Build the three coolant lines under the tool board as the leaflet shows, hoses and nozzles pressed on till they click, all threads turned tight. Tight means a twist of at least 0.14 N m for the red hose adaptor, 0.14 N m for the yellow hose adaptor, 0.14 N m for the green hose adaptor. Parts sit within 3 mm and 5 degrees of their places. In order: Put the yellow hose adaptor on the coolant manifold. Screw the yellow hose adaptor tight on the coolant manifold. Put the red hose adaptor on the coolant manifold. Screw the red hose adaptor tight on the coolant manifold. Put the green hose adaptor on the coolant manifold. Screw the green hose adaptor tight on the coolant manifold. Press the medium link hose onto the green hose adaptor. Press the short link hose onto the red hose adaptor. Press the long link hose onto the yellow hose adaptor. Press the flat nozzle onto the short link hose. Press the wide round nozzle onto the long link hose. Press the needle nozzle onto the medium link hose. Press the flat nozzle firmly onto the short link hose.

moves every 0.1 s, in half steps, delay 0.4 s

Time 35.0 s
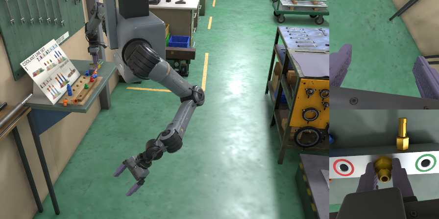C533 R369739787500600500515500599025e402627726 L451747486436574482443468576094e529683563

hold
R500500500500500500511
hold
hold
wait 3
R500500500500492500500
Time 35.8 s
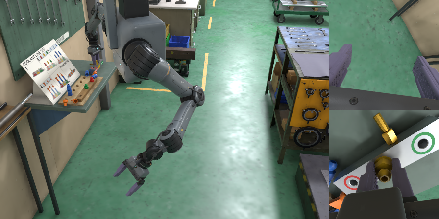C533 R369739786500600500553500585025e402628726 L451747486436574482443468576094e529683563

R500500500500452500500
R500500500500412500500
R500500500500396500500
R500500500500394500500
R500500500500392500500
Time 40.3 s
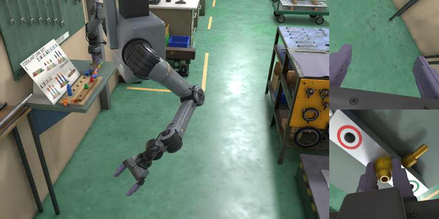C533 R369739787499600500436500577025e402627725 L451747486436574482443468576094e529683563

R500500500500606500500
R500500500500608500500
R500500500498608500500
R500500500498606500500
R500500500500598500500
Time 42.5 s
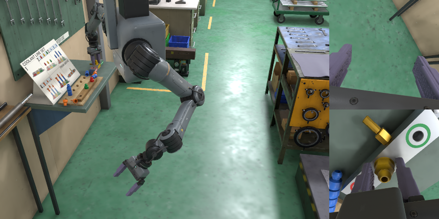C533 R369739786500600500563500578036e402628725 L451747486436574482443468576094e529683563

R500500500502392500500
R500500500500392500500
R500500500500392500500
R500500500500392500500
R500500500500392500500
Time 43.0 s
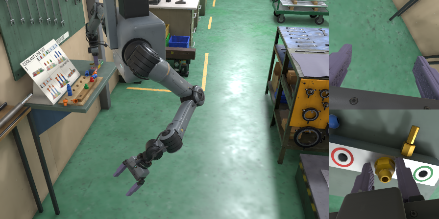C533 R369739786499600500464500593036e401627725 L451747486436574482443468576094e529683563

R500500500500392500500
R500500500500392502500
R500500500500392502500
R500500500500392500500
R500500500500394500500
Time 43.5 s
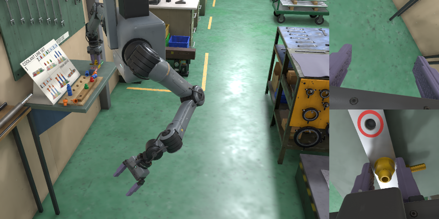C533 R369739786500600499401500515036e401627725 L451747486436574482443468576094e529683563

R500500500500394500500
R500500500500416500486
R500500500500460500500
hold
hold
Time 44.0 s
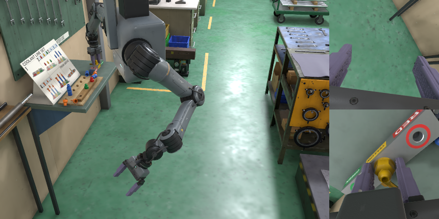C533 R369739786500600500437500422036e400626725 L451747486436574482443468576094e529683563

hold
hold
R500500500500526500500
R500500500500568500500
R500500500500596500500
R500500500500604500500
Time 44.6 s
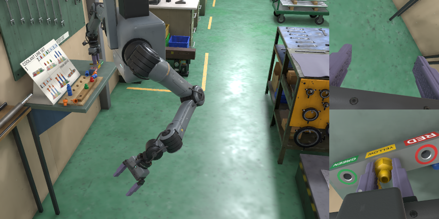C533 R369739786500600500471500404025e400626725 L451747486436574482443468576094e529683563

R500500500500606500500
R500500500500606500500
R500500500500606500500
R500500500500606500500
R500500500500606500500
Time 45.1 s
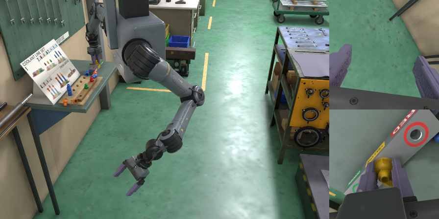C533 R369739786500600500419500442025e400627725 L451747486436574482443468576094e529683563

R500500500500606500500
R502500500500606500500
R502500500500604500500
R502500500498604500500
R502500500498606500500
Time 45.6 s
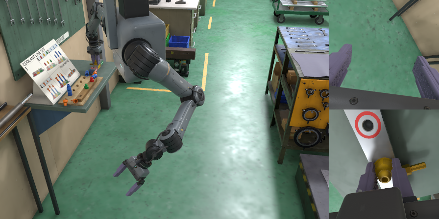C533 R369739786499600500408500539025e401627725 L451747486436574482443468576094e529683563

R502500500500606498500
R502500500500606498500
R502500500498606500500
R502500500498606500500
R502500500500582500500
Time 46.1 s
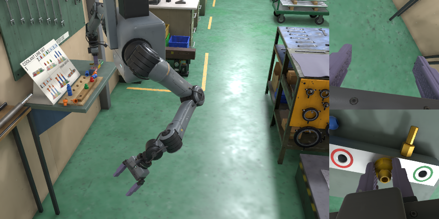C533 R369739787499600500496500600025e401627725 L451747486436574482443468576094e529683563

R501500498500538500500
hold
R500500500
R500500500500504500495
hold
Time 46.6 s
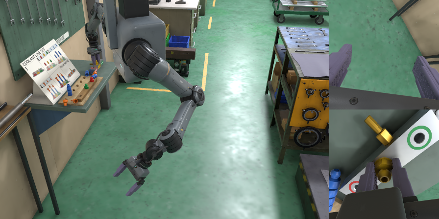C533 R369740786500600500573500568027e402627725 L451747486436574482443468576094e529683563

hold
R500500500500502500514
hold
hold
hold
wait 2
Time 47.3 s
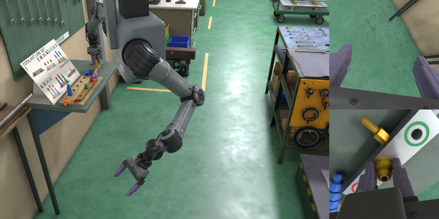C533 R369740786499600500574500567026e402627725 L451747486436574482443468576094e529683563

R500496500
R500488500
R500476498500498500500
R500462492500494500500
R501450479500484500500
R505444460498470499500e530428503
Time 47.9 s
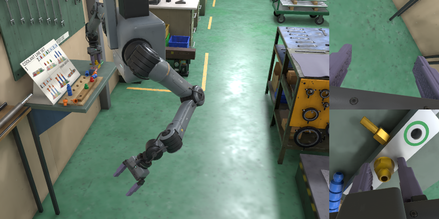C533 R369739786500600500574500567041e402627726 L451747486436574482443468576094e529683563

R507448436500454498500e535420500
R508460414500438500500
R508472397498426500500
R508480389498420500500
R510490388500420500500
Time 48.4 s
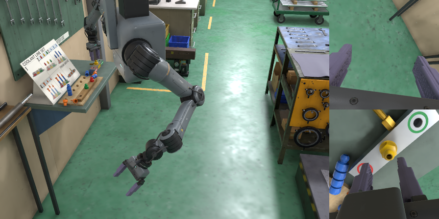C533 R370728781500600500565500576041e406614726 L451747486436574482443468576094e529683563

R510502388500420498500
R509512387500418498500
R510518388498420500500
R508522399498428500500
R506526414500438500500
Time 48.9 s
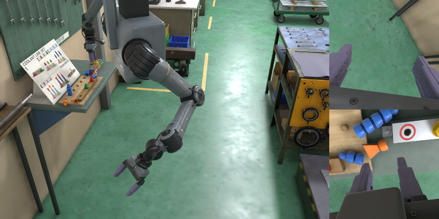C533 R372720753499600501501499600041e413593723 L451747486436574482443468576094e529684563

R505524435500452500500
R504516458500470498500
R503510479500484498500
hold
hold
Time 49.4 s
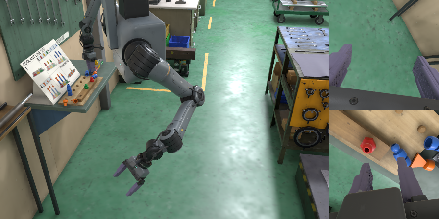C533 R374726725499600500434499575041e410589720 L451747486436574482443468576094e529684563

hold
R500508500
R500520500
R500534498500498500500
R498542499
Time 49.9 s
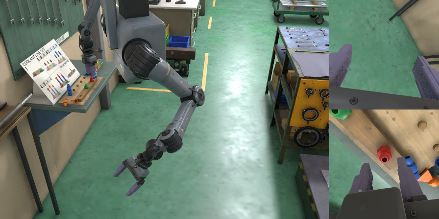C533 R375728719500600500423500564041e408590720 L451747486436574482443468576094e529684563

R498542500
R500534500500498502500
R500522500
R500512500500500500500
hold
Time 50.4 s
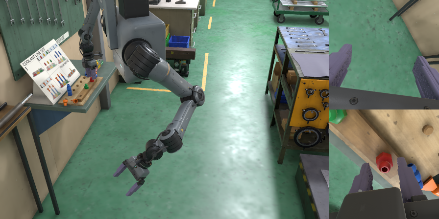C533 R374736718500600500423500564041e406597722 L451747486436574482443468576094e529684563

hold
R500500500500500500481
R500500500
hold
hold
hold
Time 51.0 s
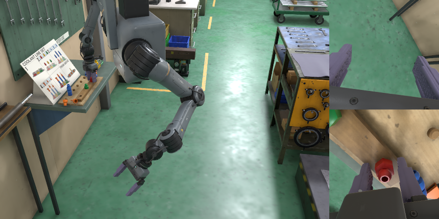C533 R374741718500600500422500563041e404602723 L451747486436574482443468576094e529684563

hold
R500498500
R500492500
R500482500
R500462500
R500448500
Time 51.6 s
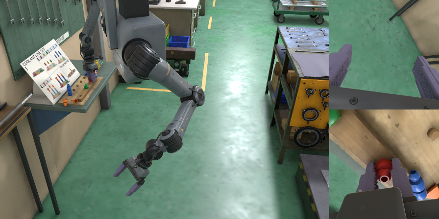C533 R374741719500600500423500563025e404602723 L451747486436574482443468576094e529684563

R500452500
R500466500
R500484500
R500496500
hold
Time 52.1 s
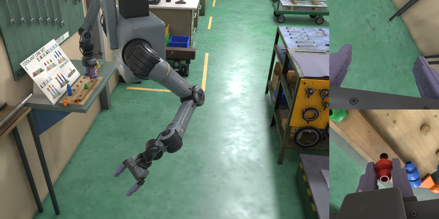C533 R374731719499600500423500563025e406594721 L451747486436574482443468576094e529684563

R500500500
R500500502500498500500
R499496506500488500500
R497494515500476500500
R495490528500454500500
R495484540500432500500
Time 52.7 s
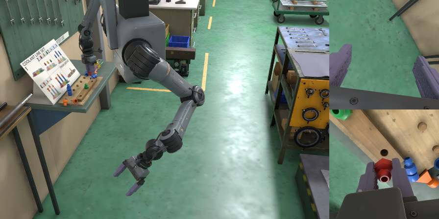C533 R374728718500600500422500563025e408591720 L451747486436574482443468576094e529684563

R493482549500416502500
R493484555500406500500
R491488558500400500500
R489490558500398502500e470494485
R491494558502400501500
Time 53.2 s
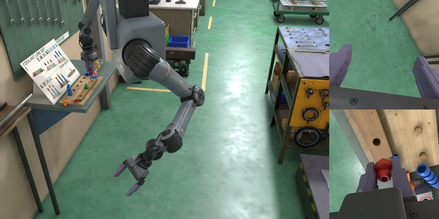C533 R373725726500600500403500524025e407588719 L451747486436574482443468576094e529684563

R491498556502400500500
R491502556500398500500
R489504558500400502500
R492506560500400502500
R491510558502398500500
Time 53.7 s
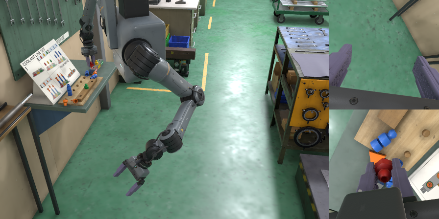C533 R371723742500600500425500434025e400586715 L451747486436574482443468576094e529683563

R491514558502398500500
R491518556500402500500
R491518549500412502500
R494516543500424502500
R495514532500446500500
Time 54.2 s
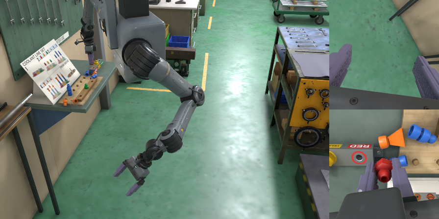C533 R368725758500600500514500401025e392593714 L451747486436574482443468576094e529683563

R496510519500466500500
R498504509502484500500
hold
R500500500500500500500
hold
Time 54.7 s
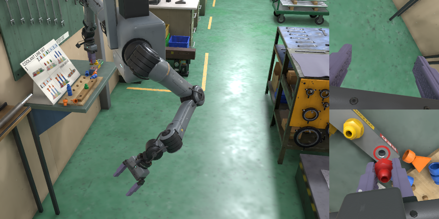C533 R367729770500600500574500433025e389604716 L451747486436574482443468576094e529683563

R500500500500498500500
R500504500500488500500
R500508498500476500500
R500516500500458500500
R500522500500442500500
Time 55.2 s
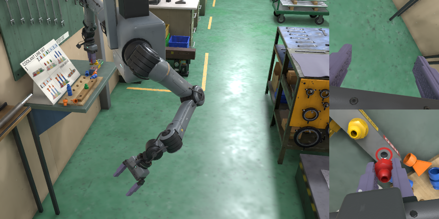C533 R367729771500600500577500437025e388605716 L451747486436574482443468576094e529683563

R502524500500440500500
R500524500500448500500
R498522500500466502500
R500520500500484502500
R500514500500494500500
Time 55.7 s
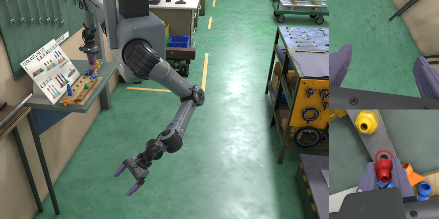C533 R367733770500600500595500470025e387609716 L451747486436574482443468576094e529683563

R500510500
hold
R500504500500500500500
hold
hold
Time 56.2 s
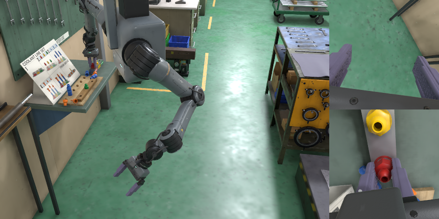C533 R366739770500600500600500492025e386614717 L451747486436574482443468576094e529683563

R500502500500550500500
R500502500500598500500
R500502500500614500500
R502502500500616500500
R502502500500616500500
R502502500500614500500
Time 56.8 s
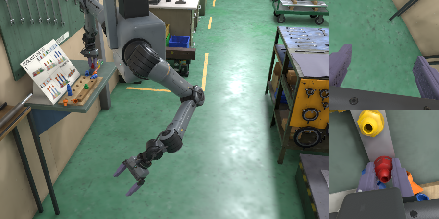C533 R366739770500600500594500467025e387614717 L451747486436574482443468576094e529683563

R502502500500614500500
R502502500498614500500
R502502500498614500500
R501502498500614500500
R501502498500614500500
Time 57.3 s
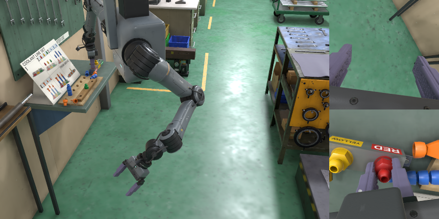C533 R366739770500600500512500401025e393613721 L451747486436574482443468576094e529683563

R501502498498614500500
R501502498498614500500
R501502498498614500500
R501502498498614500500
R501502498498614500500
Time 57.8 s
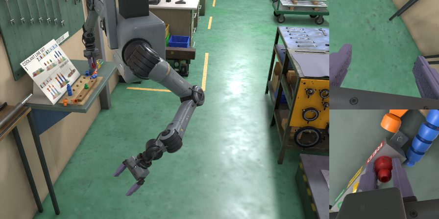C533 R366739771500600500417500445025e398614723 L451747486436574482443468576094e529683563

R500502498498614500500
R500502498498614500500
R500502498498614500500
R500502498498614500500
R500502498498614500500
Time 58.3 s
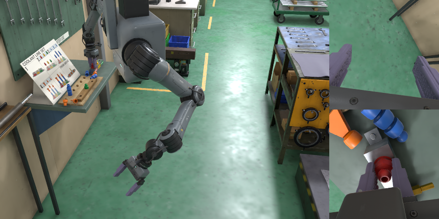C533 R366739771500600500413499550025e402615725 L451747486436574482443468576094e529683563

R500502498498614500500
R500502498498614500500
R500502498498606500500
R500500498500566500500
R500500500500522500500
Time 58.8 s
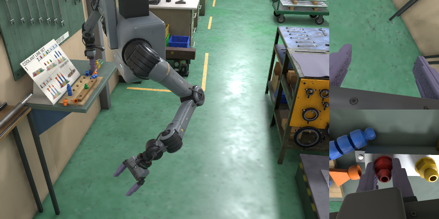C533 R367739770500600500517500599025e405617726 L451747486436574482443468576094e529683563

hold
hold
R500500500498500500511
hold
hold
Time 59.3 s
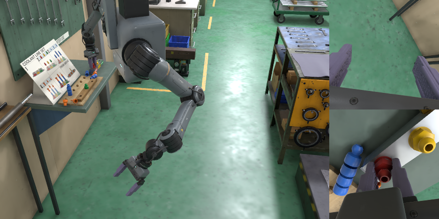C533 R367739770500600500563500577025e406617727 L451747486436574482443468576094e529683563

hold
hold
hold
R500500500500474500500
R500500500500426500500
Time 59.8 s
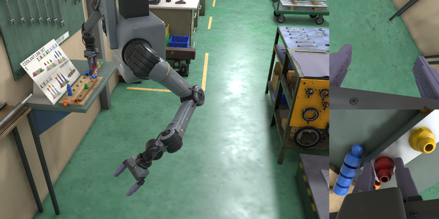C533 R367739770500600500563501577036e406617727 L451747486436574482443468576094e529683563

R498500499500396500500
R500500500502390500500
R500500500500388500500
R500500500500388500500
R500500500500388502500
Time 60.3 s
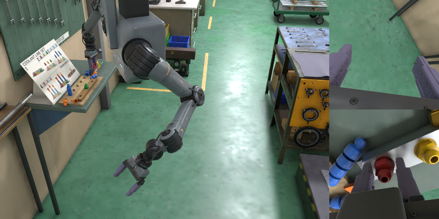C533 R367739770500600499531501595036e405617726 L451747486436574482443468576094e529683563

R500500500500388502500
R500500500500388500500
R500500500500388500500
R500498500500386502500
R500498500502388501500
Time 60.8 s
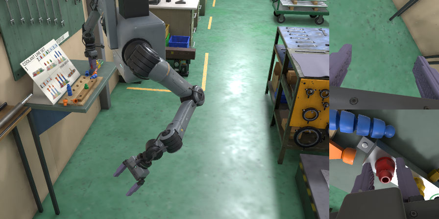C533 R366739770500600500430500572036e403616725 L451747486436574482443468576094e529683563

R500500502502388500500
R500500500500388500500
R500500500500388500500
R500500500500388500500
R500500500500388500500
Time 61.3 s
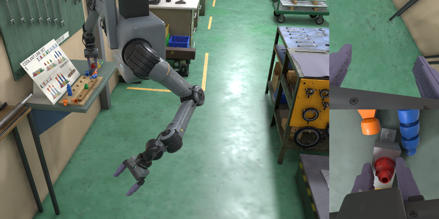C533 R366739770500600500404500471036e400614724 L451747486436574482443468576094e529683563

R498500500500388502500
R498500500500388500500
R500500500500388500500
R500500500500388500500
R502500500500388500500e474502486
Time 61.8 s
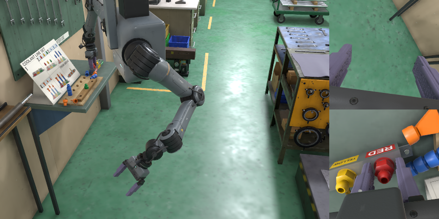C533 R366739770500600500482500402036e396613722 L451747486436574482443468576094e529683563

R500498500500388500500
R500498500500388500500
R498500500500414500486
R500500500498460500500
R500500500
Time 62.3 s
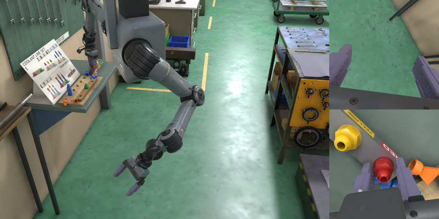C533 R367739770500600500579500438036e390613719 L451747486436574482443468576094e529683563

hold
hold
hold
R500500500500528500500
R500500502500574500500
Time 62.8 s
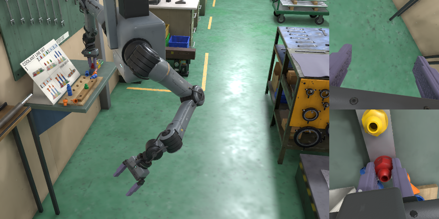C533 R366739770500600499599500484025e387614717 L451747486436574482443468576094e529683563

R500500502500604500500
R502502501500614500500
R502502500500616500500
R502502500500614500500
R502502500500614500500
R502502500500616498500
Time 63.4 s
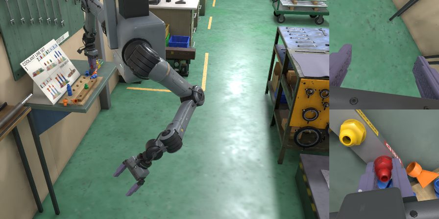C533 R366739770500600499573500431025e389613719 L451747486436574482443468576094e529683563

R502502500500616498500
R503502497500614500500
R503502497500614500500
R501502498498616499500
R501502498498616499500
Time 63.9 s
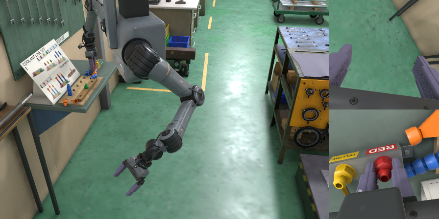C533 R366739771500600500470500405025e395613722 L451747486436574482443468576094e529683563

R501502498500614500500
R501502496500614500500
R501502496498616500500
R501502496498616500500
R499502496498614500500
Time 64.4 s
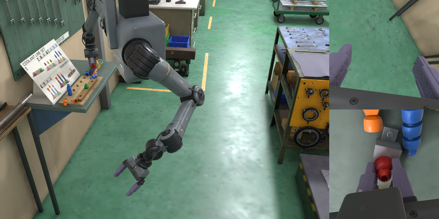C533 R366739771500600500401500485025e399614724 L451747486436574482443468576094e529683563

R499502496498614500500
R500502498498616500500
R500502498498588500500
R500502498500540500500
R498502499500510500500
